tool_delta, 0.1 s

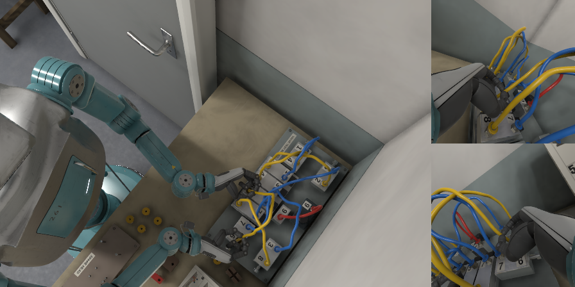R 70 1308 71, 80 29 53, 55 0 -83, 0, tips 18 40 106, 19 55 108, 6 45 63. L 108 1313 194, 78 31 -54, -57 0 -82, 0, tips 18 -40 106, 19 -56 108, 6 -45 63. Base. Camera 1406, -1 97 26, 100 1 0

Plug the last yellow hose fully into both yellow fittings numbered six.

R495500502500500500500t504527477i507473476m500500500 L498500501500500500500t505473477i507527477m500500500 B500500500
